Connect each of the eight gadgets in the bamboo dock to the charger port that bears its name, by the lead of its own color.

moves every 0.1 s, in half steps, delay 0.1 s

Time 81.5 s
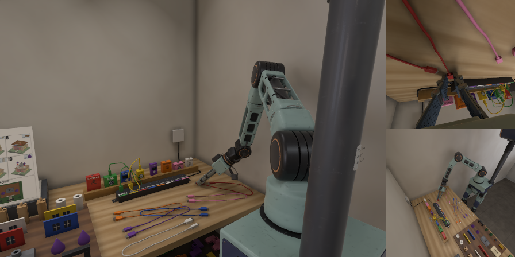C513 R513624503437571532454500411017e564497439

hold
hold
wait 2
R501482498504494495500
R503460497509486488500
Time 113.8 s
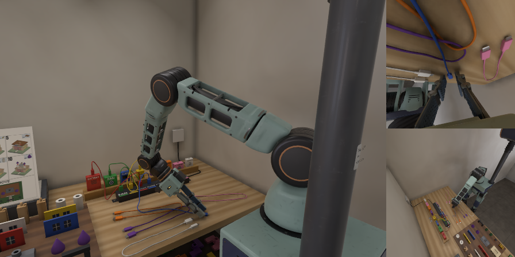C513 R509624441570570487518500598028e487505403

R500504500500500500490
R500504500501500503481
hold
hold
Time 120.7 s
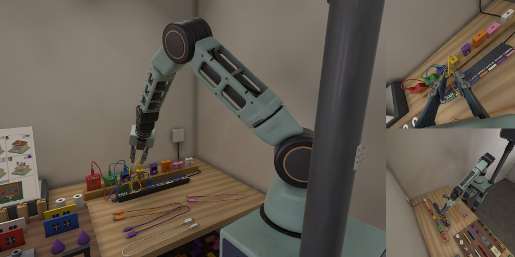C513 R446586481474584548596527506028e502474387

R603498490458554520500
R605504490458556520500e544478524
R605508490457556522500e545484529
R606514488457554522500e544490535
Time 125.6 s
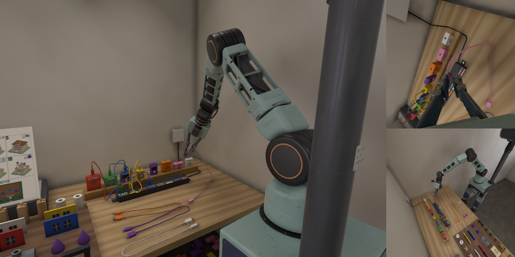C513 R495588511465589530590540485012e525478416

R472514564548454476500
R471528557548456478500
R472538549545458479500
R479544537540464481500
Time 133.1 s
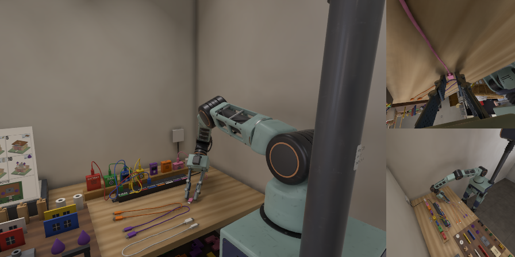C513 R501624469478571433595500469027e520529441

R498504499500500500481
hold
hold
hold
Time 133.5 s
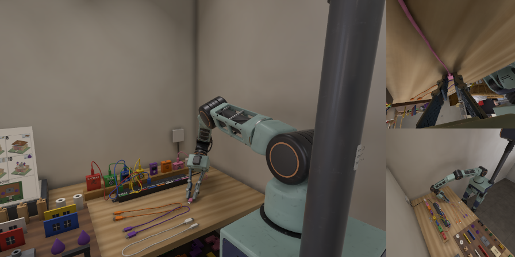C513 R501624469478570432595500469016e520529441

hold
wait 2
R496484505507494499500
R494466510515488495500
R491448518525480493500
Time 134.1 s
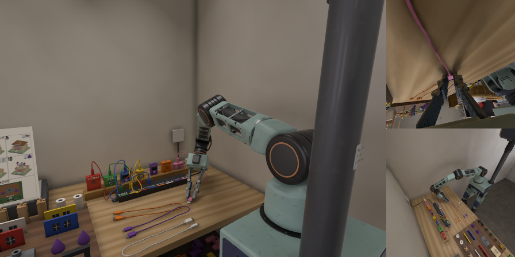C513 R500622469480573434596500472016e520527440

R488444525533476492500
R486442535540472490500
R486444540545470490500e448424436
R487448544547472491500
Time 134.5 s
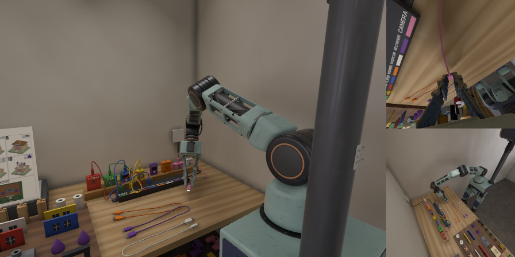C513 R498610476496588453599499490016e511511432

R488454547549474491500
R489460549550476494500
R491466550548478498500
R491474550549478502500
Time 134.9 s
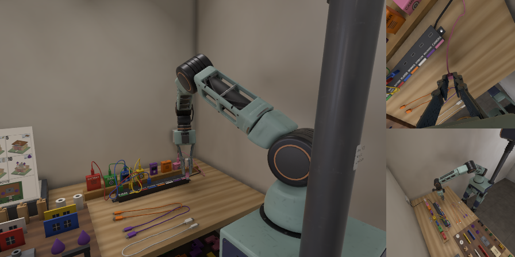C513 R495601486506599488600495508016e503496417

R493480551548478509500
R493486549549478513500
R491494548548478515500
R489506549546476519500
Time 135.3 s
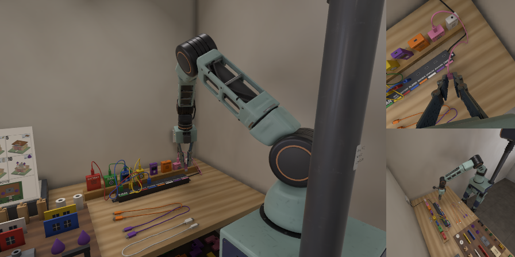C513 R494597497498597524597496523016e504484406

R490514548544474520500
R494516536532480517500
R497516523523484513500
R498518516518486509500
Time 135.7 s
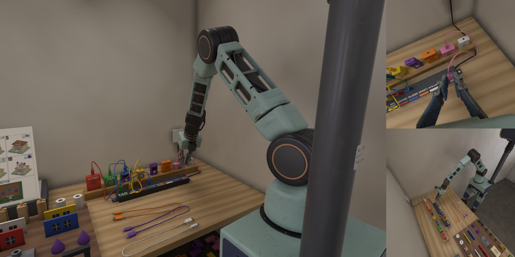C513 R492600505480585549592499539016e523477414

R498518516516486509500
R495518517515486510500
R494524519519484512500
R493528519521484513500
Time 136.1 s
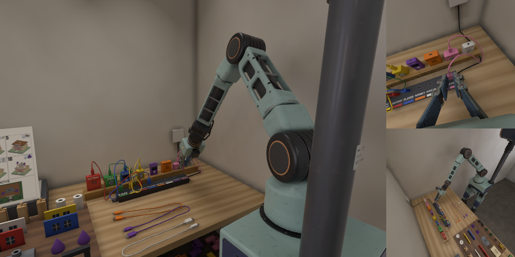C513 R491604508471578556588499547016e541479424

R492524514513488510500
R494520509506494507500
R497514503
R499508502
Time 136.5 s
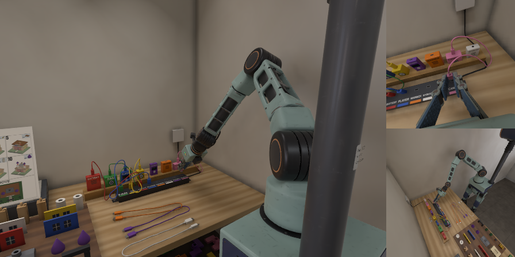C513 R490609511463571560585499553016e558491435

hold
hold
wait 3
R501508498
R501516498
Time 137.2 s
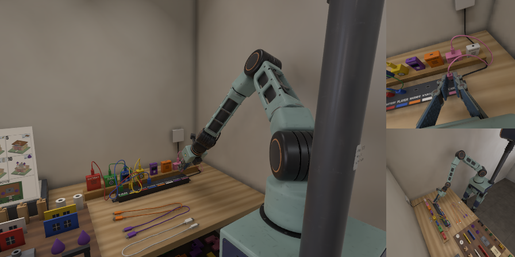C513 R489609511463571560585499553016e558491436

R501518498
R500516500
R500518500
R503520499
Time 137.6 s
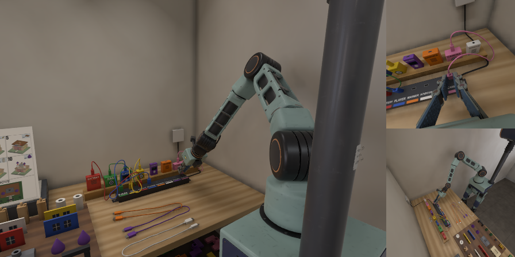C513 R490613511463571560585499553016e558493437

R501530496
R504538495
R504532495
hold
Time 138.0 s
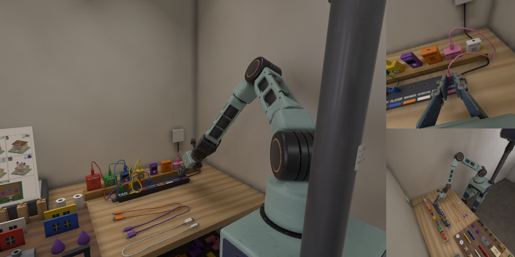C513 R490615511462568562585499553016e560497439

hold
R501512498
R497498501
R497496503
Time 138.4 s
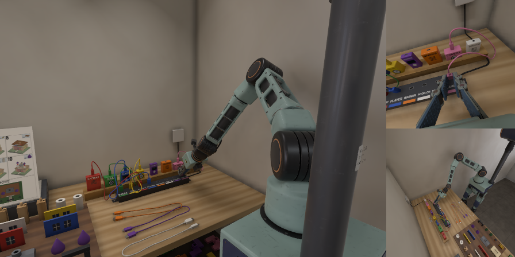C513 R490615511462569562585499553016e560497439

hold
R499496502
hold
hold
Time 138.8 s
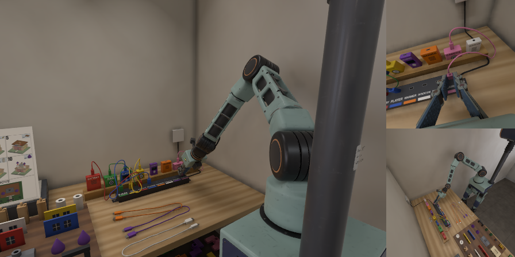C513 R489615511463571560585499553016e557495438

R499498502
R499500502500500500512
hold
hold
R501504498
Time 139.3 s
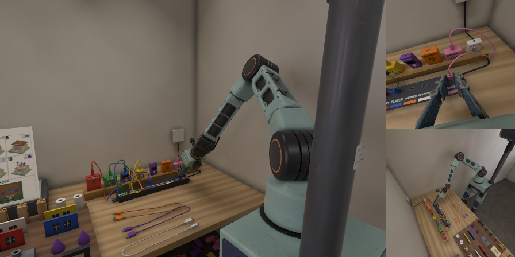C513 R489615511463571560585499553028e557494438

hold
hold
hold
R509486488
R516468472497502501500
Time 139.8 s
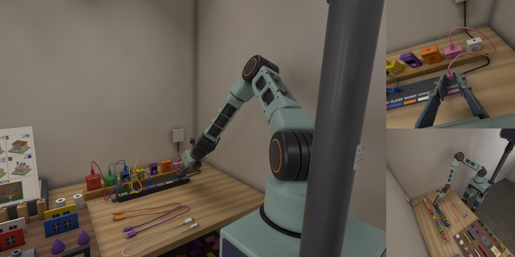C513 R489615511463571560585499553028e558494437

R517450451488512502500
R512444438477520504500
R500454440474522505500
R492472449477520504500
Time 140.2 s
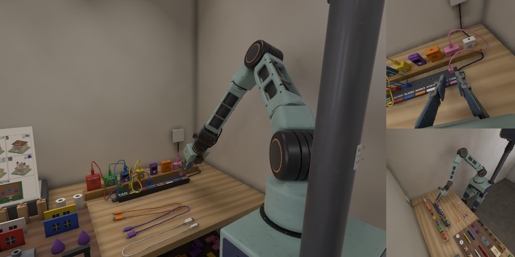C513 R493606502466575556589505546028e555482429

R487480452478520502500
R484480453478518502500
R483480452480518503500
R483484457481518503500
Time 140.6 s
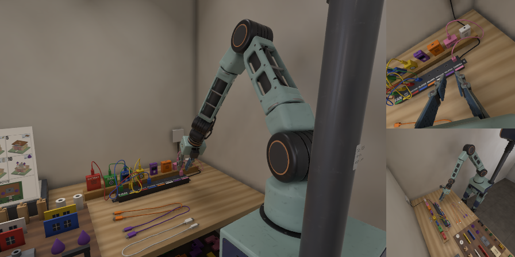C513 R490600490472584547594515529028e536469412

R481486460481516503500
R481488460482516501500
R484490459482516501500
R483490457482518501500e460498456
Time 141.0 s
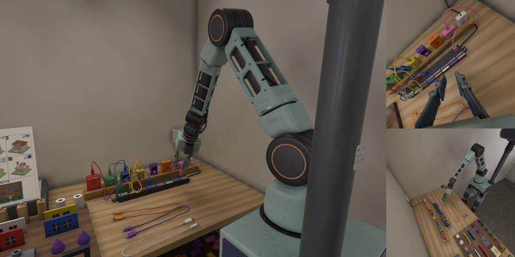C513 R486597481475589538597520515028e520467398

R474490436471526503500
R458488406459538505500
R448488389452544507500
R449494385449546508500
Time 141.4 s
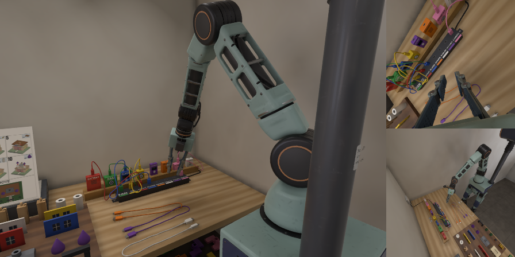C513 R481594468478595524597524493028e514467390

R452502384448546507500
R450508383448546507500
R449516385449544508500
R450524387449544510500
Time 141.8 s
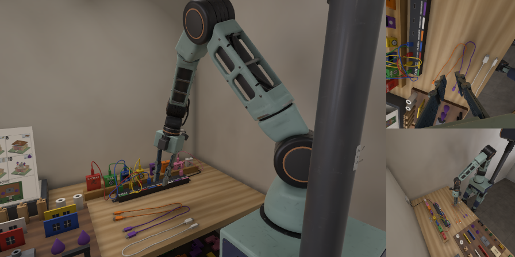C513 R469594440476597493584517448028e509468383

R458534406456540508500e479520515
R468538429465532507500e477524519
R479536455476520506500
R489530478486510503500
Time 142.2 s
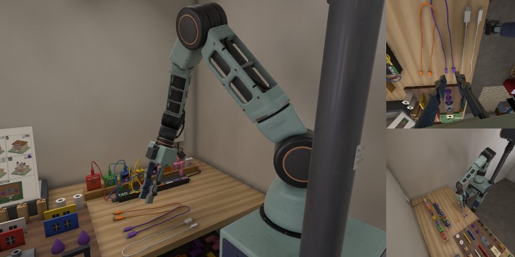C513 R461600423467591474567503426028e505471385

R497518492493504501500
R499510497497502501500
hold
hold
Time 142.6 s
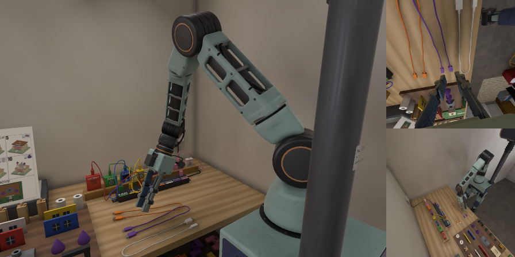C513 R460605420465589470563499423028e503474388

hold
R492514493495502507500
R483530484490502515500
R481544482484502519500
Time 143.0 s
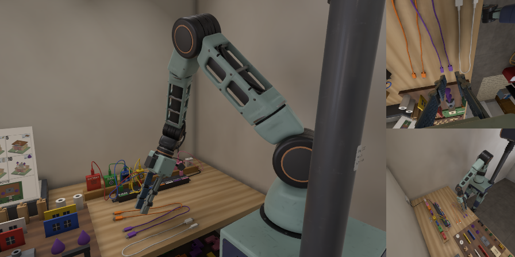C513 R458608418460585467563500422028e502477392

R481548482482504523500
R483550484482504523500
R487548488486504520500
R490544492490502513500
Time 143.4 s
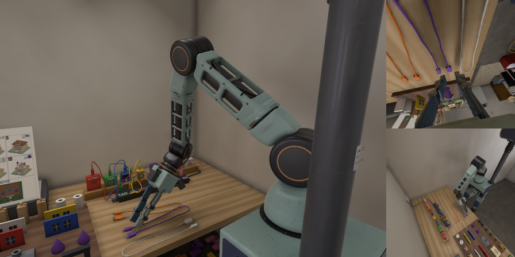C513 R454618414446573458561499421028e500488406

R494536493
R498524495
R499516497500500500472
R499508502e492508499
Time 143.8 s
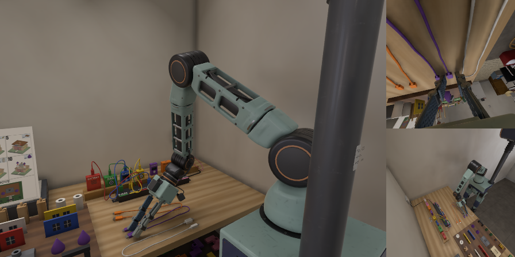C513 R453624413445571457561499421028e499493409

hold
hold
hold
hold
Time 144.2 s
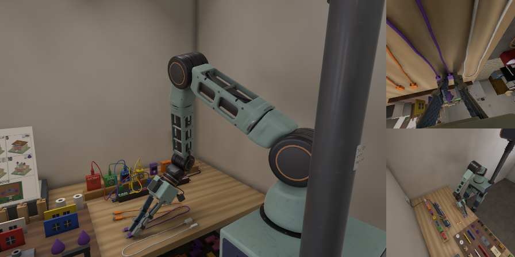C513 R453624414444571457561500420016e498494409

hold
R503482503503496497500
R509460510509488495500
R520436525516480491500
R536424540522472487500
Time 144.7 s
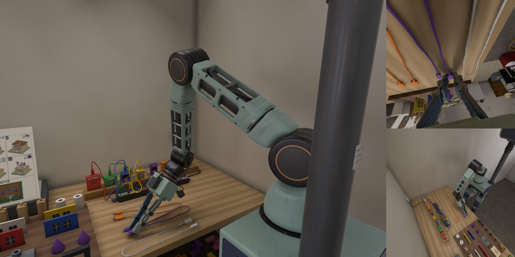C513 R454620415447573457564501423016e499490407

R552420558528466483500
R563422568532462480500e520450450
R571426576534462479500e519456452
R576432580537462478500e522460457
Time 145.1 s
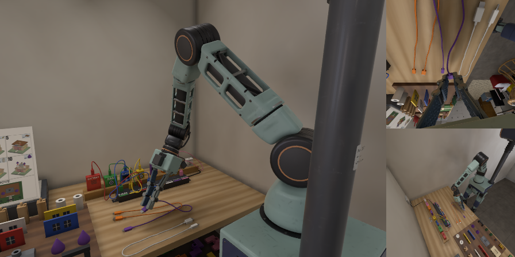C513 R466602428468588464583507444016e505475394

R578440585540464480500e522464461
R580448590544464481500
R581458595547464484500
R579468598549466485500
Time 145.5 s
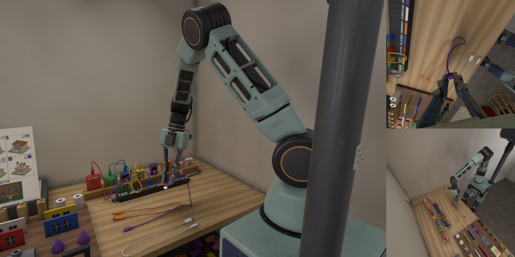C513 R481590444486598484594508467016e510469388

R574480605549466490500
R565492612551466492500
R547508620551464497500
R522522618549464500500
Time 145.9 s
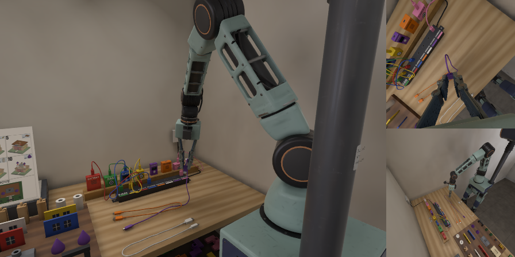C513 R498586470493598521600508499016e517464388

R497530600542468502500
R478532575535474503500
R467532560531476504500
R464534552526476504500
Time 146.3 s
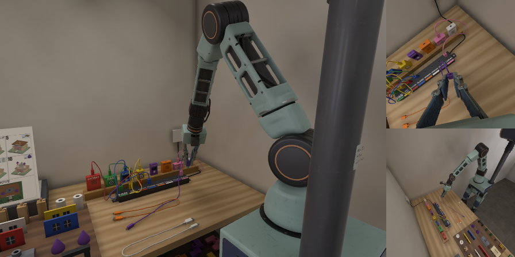C513 R496592489484588545597506523016e524467401

R462536547524476505500
R456536545524474505500
R455534542524474505500
R457542537521476506500
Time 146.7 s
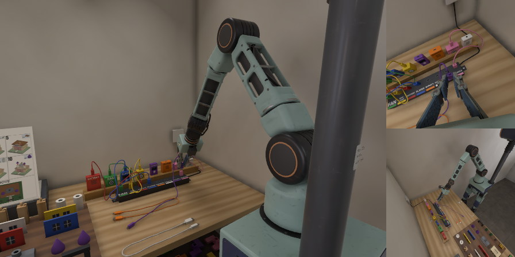C513 R487600499473579556591502541016e537476419

R462546530519478506500
R475538520512486503500
R488526508506494502500
R495514502
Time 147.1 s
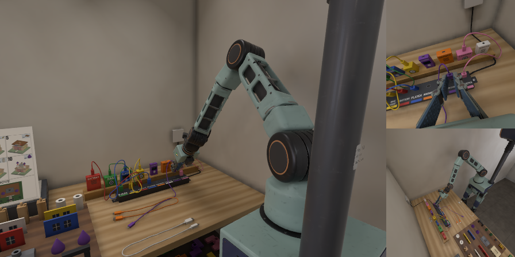C513 R480608505464571560585499553016e542486430

R500510500
hold
hold
hold
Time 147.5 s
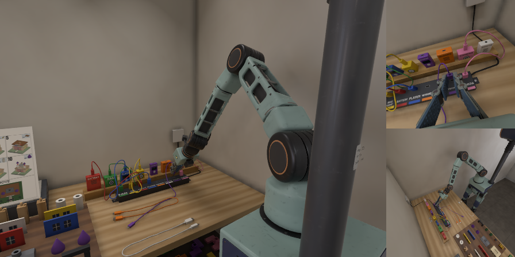C513 R480610505463571560585499553016e543487431

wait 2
R502508501
R502516501
R502518501
R500516500
R501516498
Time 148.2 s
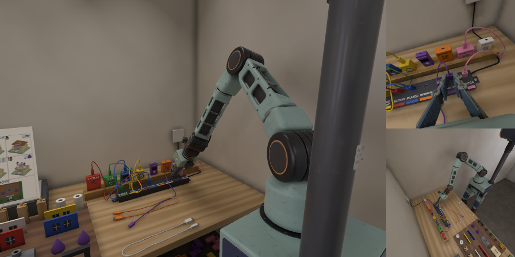C513 R481613505463571560585499553016e543489433

R501520498
R501532496
R504538495
R504538495
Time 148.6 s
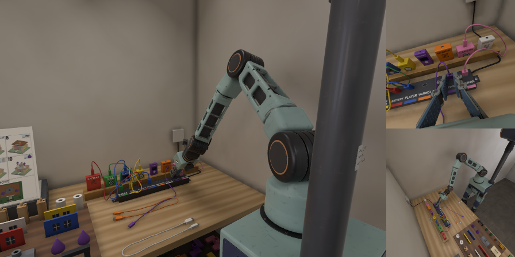C513 R480614505462569561585499553016e543491434

R504530495
hold
hold
R501512498
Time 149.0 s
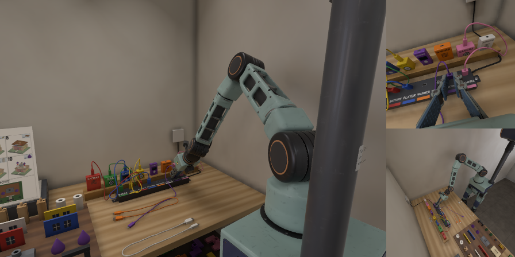C513 R480616505462568562585499553016e544493435

R499498502
R497496501
R499496502
hold
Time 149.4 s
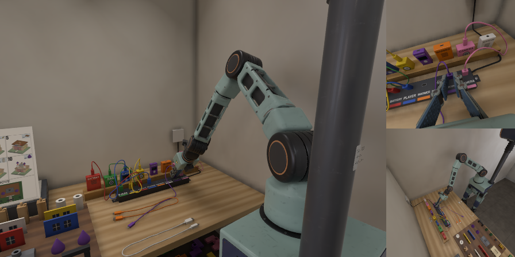C513 R480615505463571560585499553016e542491434

hold
R499498502
R499500502500500500512
hold
hold
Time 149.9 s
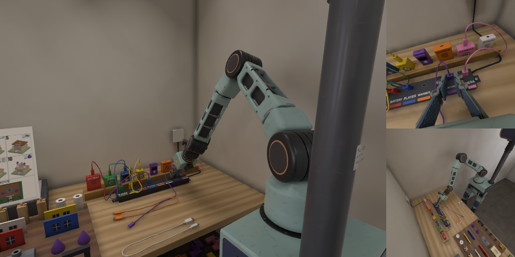C513 R480615506463571560585499553028e542491434

R501502498
hold
hold
hold
R507486488
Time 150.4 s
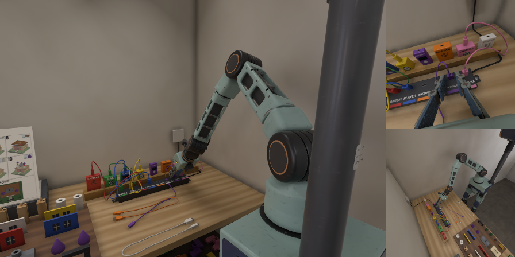C513 R480615505463571560585499553028e542491434

R515470474499498497500
R523452458496486488500
R525444443495474474500
R521444426491462462500
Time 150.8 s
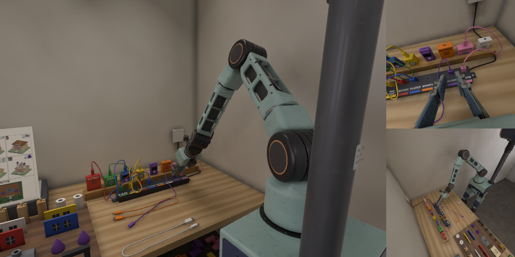C513 R485606497464575555579493561028e543479425

R513450413489454452500
R507458406488452450500
R503464400488452450500
R500472397488452450500
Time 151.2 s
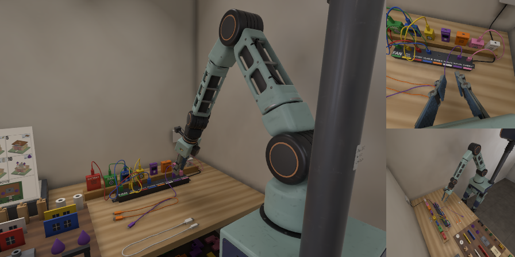C513 R487598480475588540552477582028e533468408

R499478394488452448500
R499486394488454448500
R498492392488452448500
R497502393488452448500
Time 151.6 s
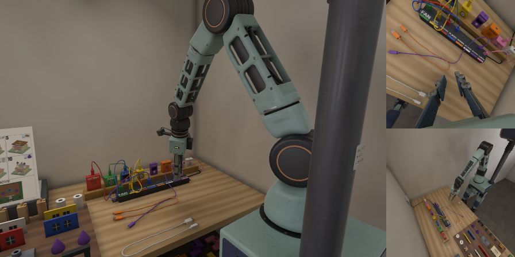C513 R487593454500597526505474596028e519462385

R496508391488452448500
R496516391488452450500
R499524396489454452500
R499532416491460458500
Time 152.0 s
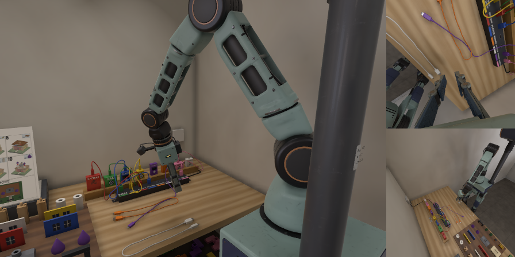C513 R486596432527593523463487592028e510465376

R500538440492468467500
R503536467494480478500
R501528486496490488500
R502518494498496495500
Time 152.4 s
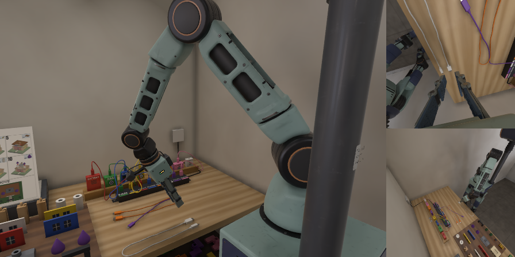C513 R487603423540588526447499585028e501471373

R501510498
hold
hold
hold
R509514506505500493500
